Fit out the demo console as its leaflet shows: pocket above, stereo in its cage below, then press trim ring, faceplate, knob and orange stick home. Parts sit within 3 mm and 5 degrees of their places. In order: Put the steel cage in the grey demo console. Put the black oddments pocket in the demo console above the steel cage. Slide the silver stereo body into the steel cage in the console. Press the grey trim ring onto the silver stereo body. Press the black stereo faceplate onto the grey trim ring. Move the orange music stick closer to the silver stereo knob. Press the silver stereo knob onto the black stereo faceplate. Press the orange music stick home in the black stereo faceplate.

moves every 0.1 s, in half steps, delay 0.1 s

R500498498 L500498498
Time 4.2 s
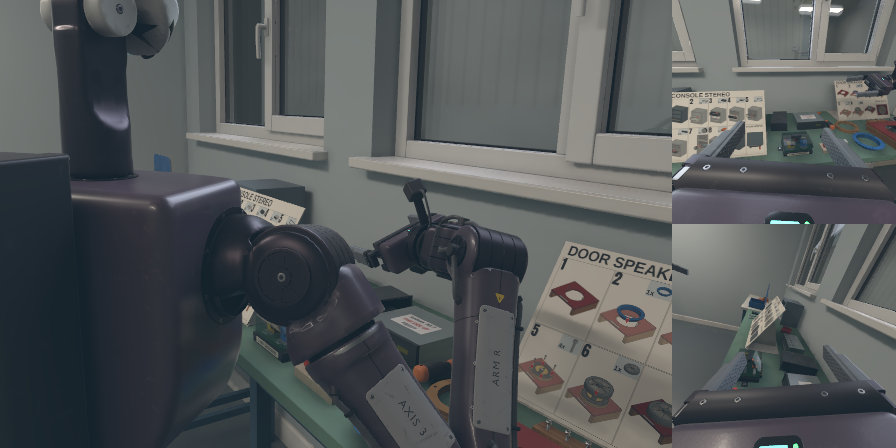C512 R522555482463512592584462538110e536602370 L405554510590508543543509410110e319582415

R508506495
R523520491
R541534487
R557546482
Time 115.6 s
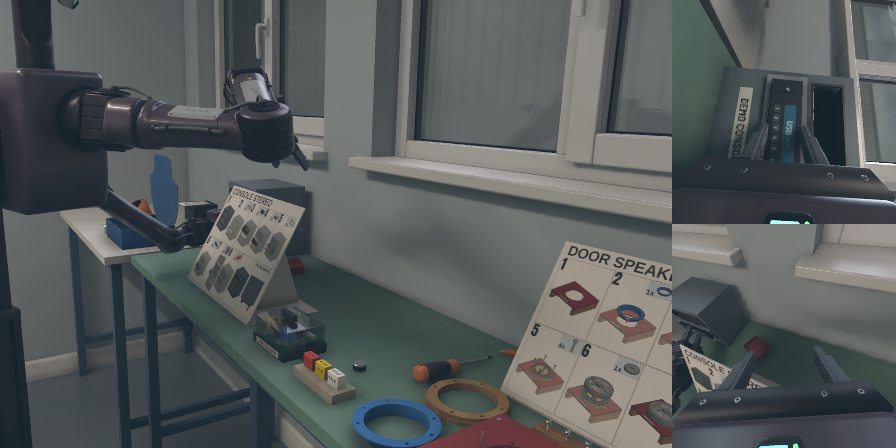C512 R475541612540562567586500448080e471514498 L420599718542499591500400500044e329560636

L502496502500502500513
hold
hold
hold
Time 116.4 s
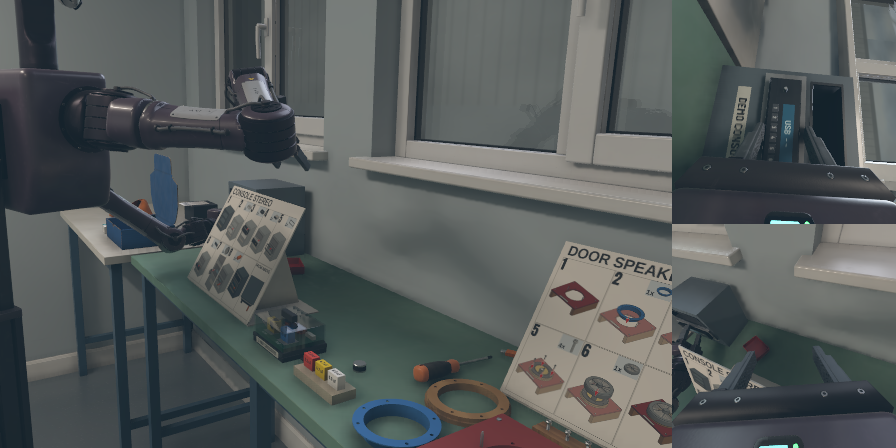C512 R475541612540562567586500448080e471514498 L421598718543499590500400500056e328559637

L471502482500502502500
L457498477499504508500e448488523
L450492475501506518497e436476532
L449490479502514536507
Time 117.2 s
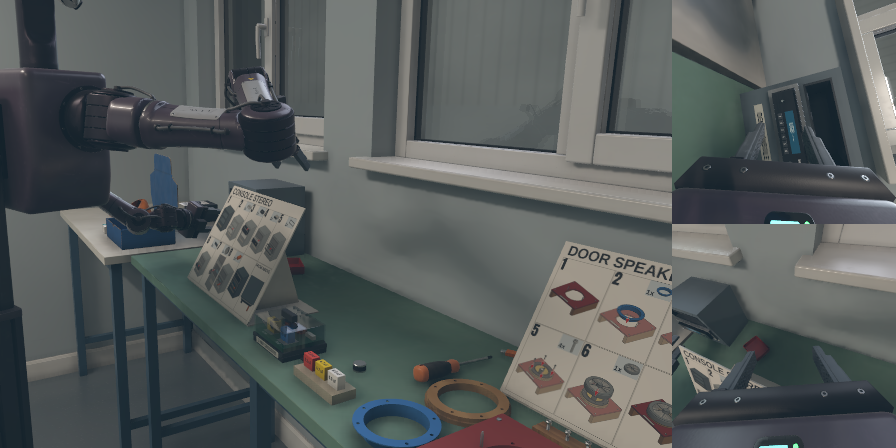C512 R475541612540562567586500448080e471514497 L403596709557523579549413490050e295543650

L469488450510542559497
L474488442510546557500
L476488436510548555500
L481488429513552551500
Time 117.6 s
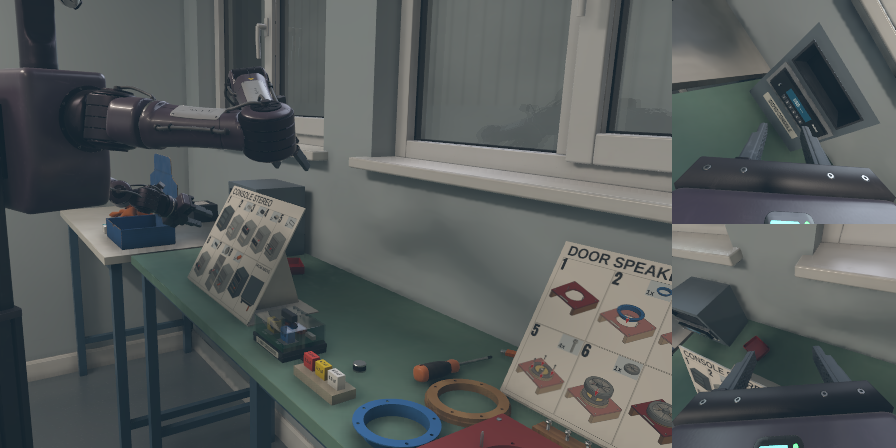C512 R475541612540562567586500449080e471514498 L397594697566544561573442463047e281529651

L485488421513554549500e470452498
L490488411515558545500e480458499
L494486405515560541503e488466499
L499486396514562537500
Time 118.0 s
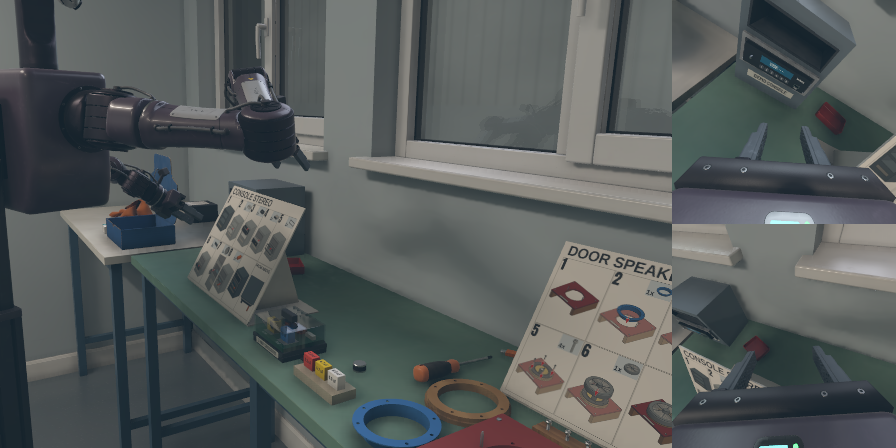C512 R475541612540562567586500449080e471514498 L395591678569561538564473428047e275520650

L503486392514564533500
L508486384514566529500
L510484376514566525495
L512486379513564521500
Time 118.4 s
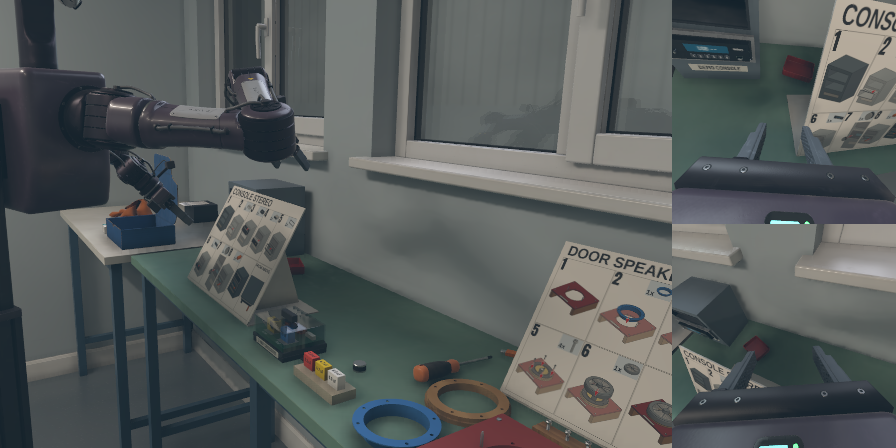C512 R475541612540562567586500448080e471513498 L396588653567573513526493404050e277516651

L514488387511558517500e545482523
L512490411507544511505e543482519
L508492438504530506500
L504494470502516502500
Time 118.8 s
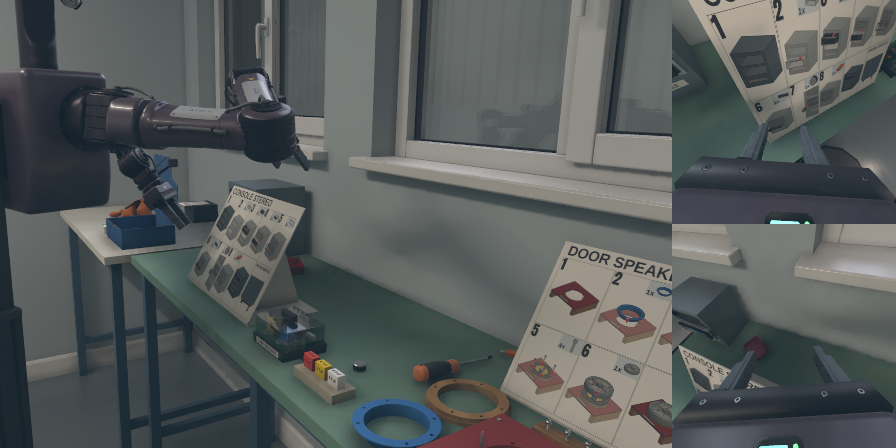C512 R475541612540562567586500448080e471513498 L399586634562579495492500400045e285513654

L499498490
hold
hold
hold
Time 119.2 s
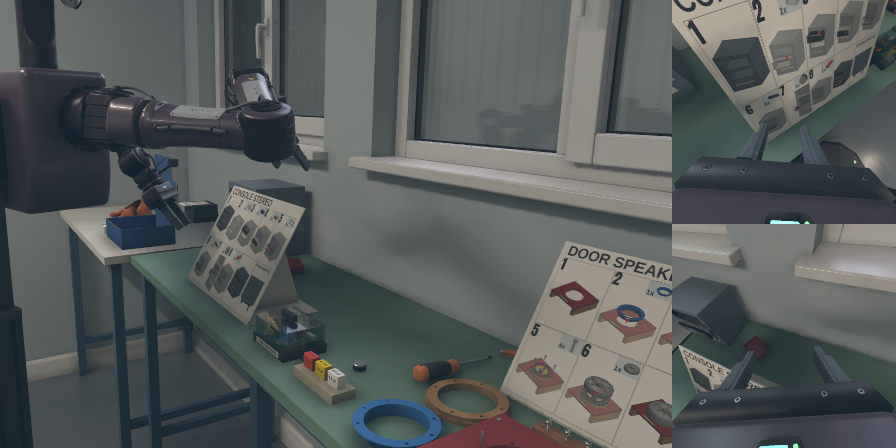C512 R475541612540562567586500448080e471513498 L399586632561579494490500401045e286513655

hold
B498498499
B493492495
B486483490
B479474485
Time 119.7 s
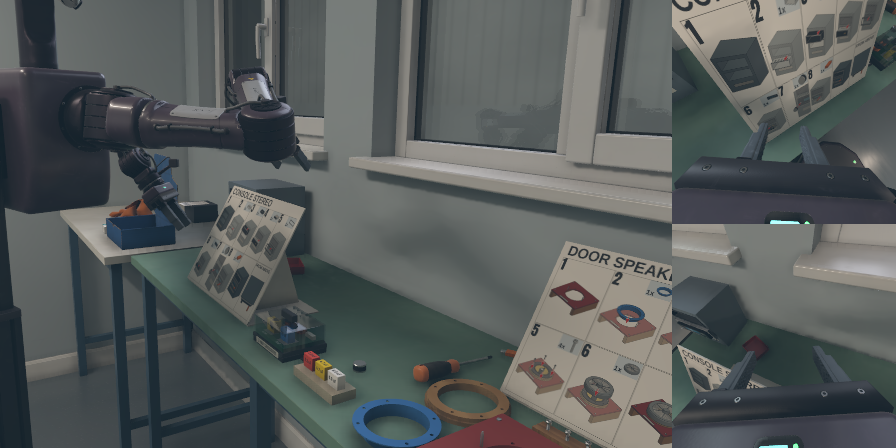C512 R476541609541563566585499448080e471513491 L400586630562579493489500401045e288513651

B472466481
B466460477
B463456475
B460453473
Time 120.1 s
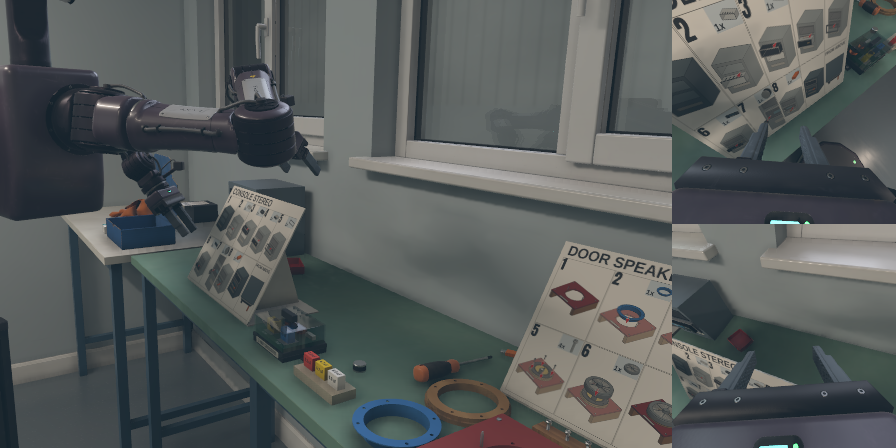C512 R485541579545562564582500442080e473513460 L411586605561579489482500402045e301513633

B459452472
B459452471
B460453472
B463456475
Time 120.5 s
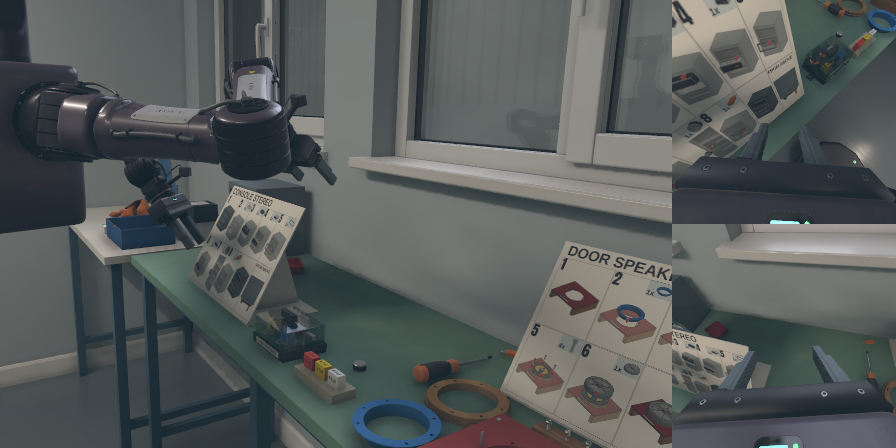C512 R494541539551562560576500436080e472513422 L423586571560579484474500403045e315513608

B468462478
B473469482
B480476486
B487484491
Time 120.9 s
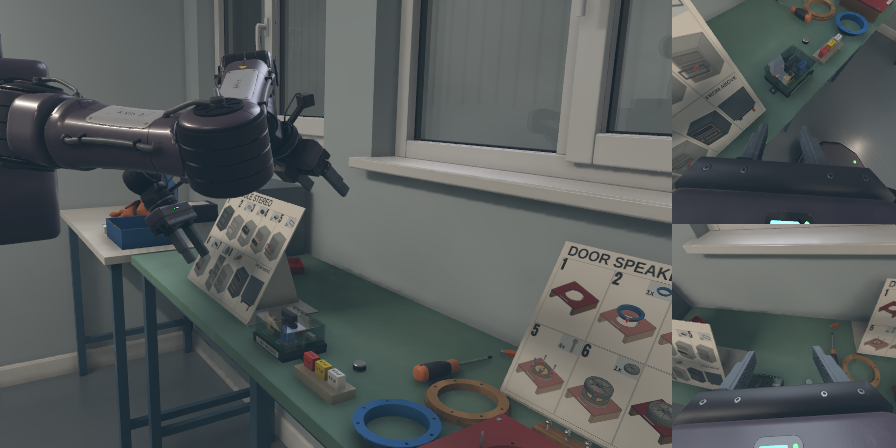C512 R498541509554562557572500431080e469514397 L429586545558579481468501405045e323513591

B494492495
B502496498
B509492496
B516485493
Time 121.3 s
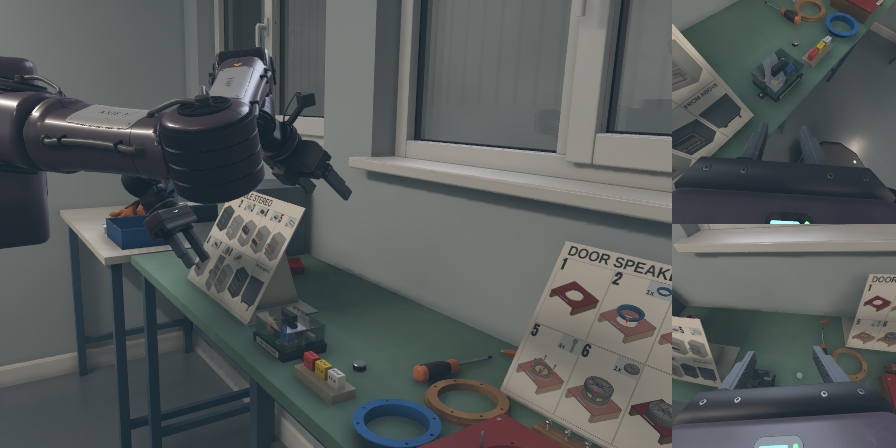C512 R500541504555562556571500430080e470514393 L431586541558579480467500406045e328513589

B522477489
B528470486
B533464483
B538460481
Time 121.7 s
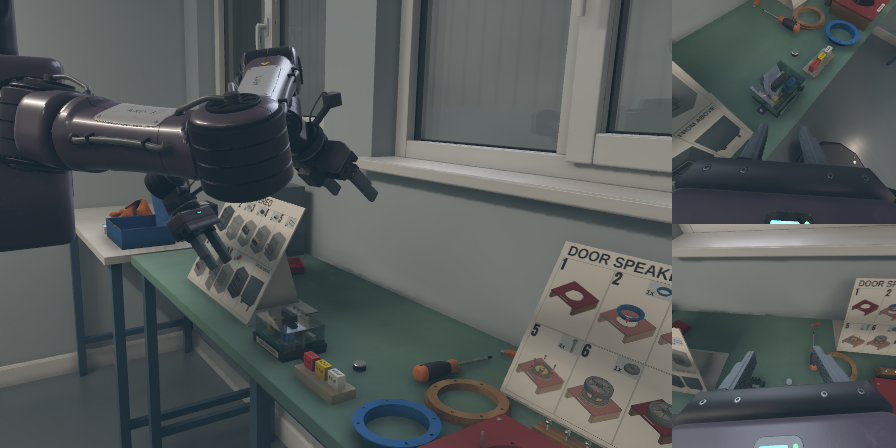C512 R517541496557562553568500427080e484514385 L449586536558579477463500407045e351513588

B541457479
B544455478
L498498498 B545453477
B546452477
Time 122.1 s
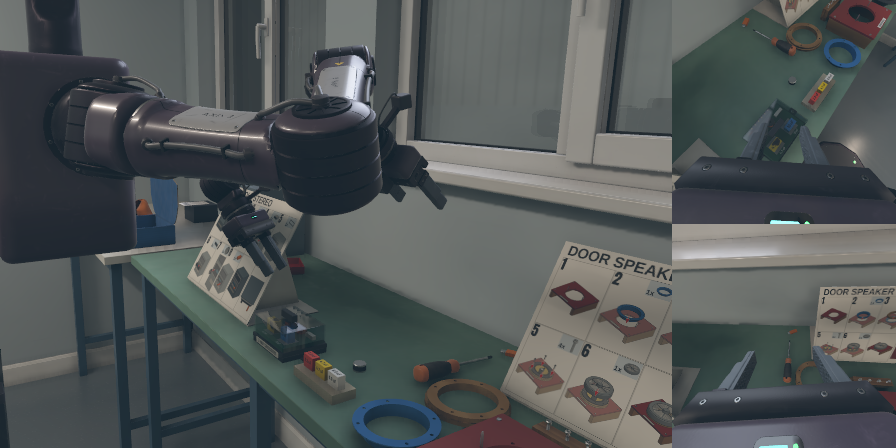C512 R546541482561562550564500423080e507513373 L481586526556579474457500410045e386513584

B546452477
B544453477
B541456479
B538460481
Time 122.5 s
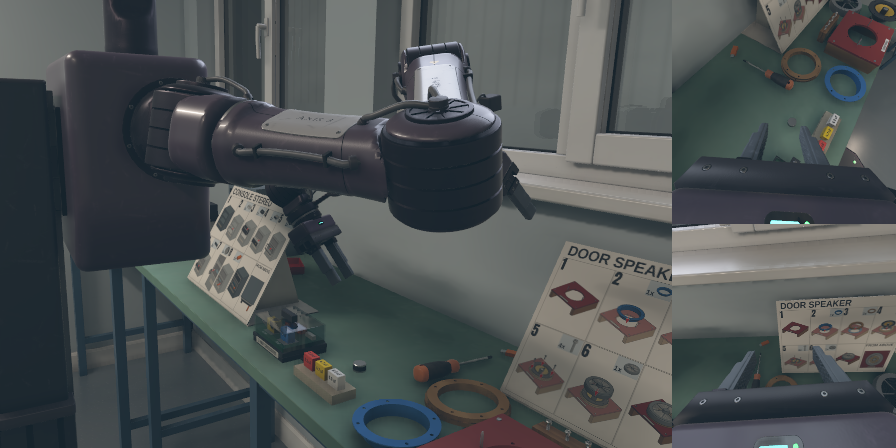C512 R576541464564562545558500418080e528513359 L515586513554579470451500413045e423513578

B534465483
B529471486
B523477489
B516483492
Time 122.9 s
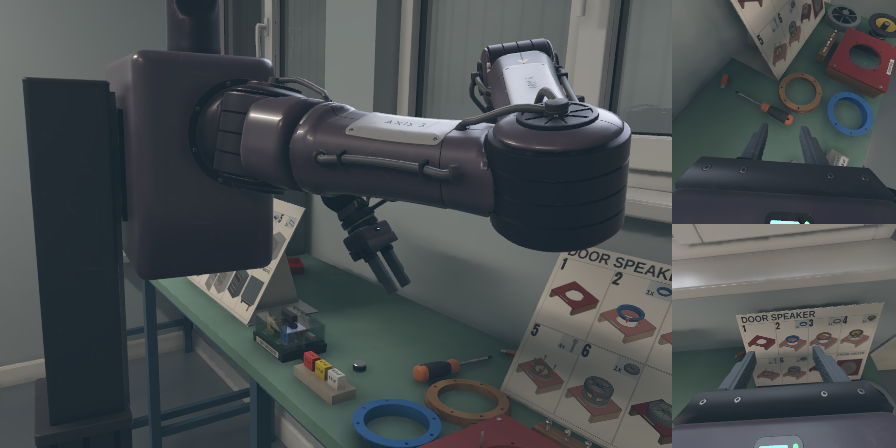C512 R596541450566562542554500416080e542513349 L538586502552579467447500415045e447513572

B510490495
hold
hold
hold
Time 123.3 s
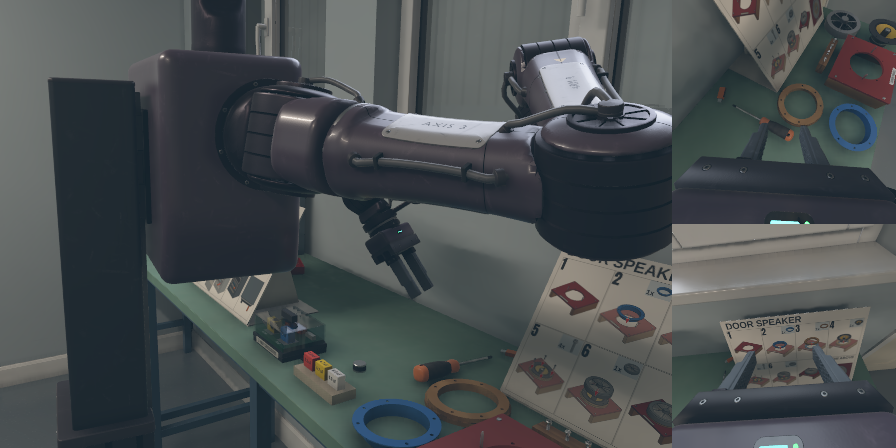C512 R601541446566562541553500415080e545513347 L543586499552579467445500416045e451513571

hold
hold
hold
hold
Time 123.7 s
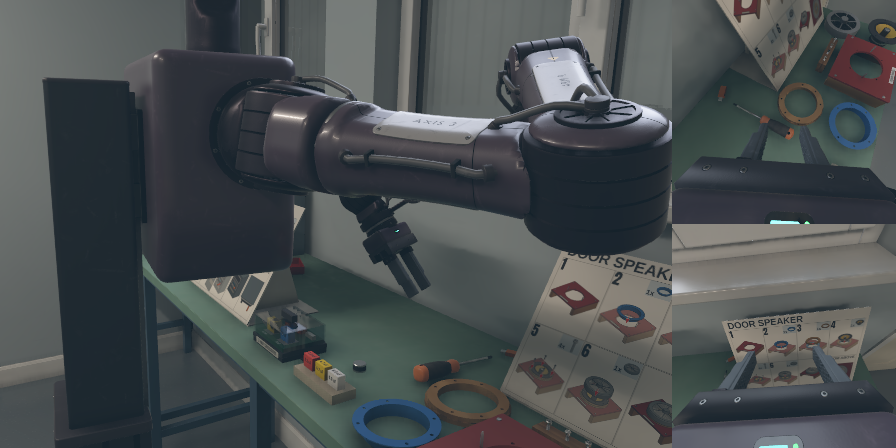C512 R601541447567562541553500415080e545513347 L543586499552579467446500416045e452513571

hold
hold
hold
L517506509
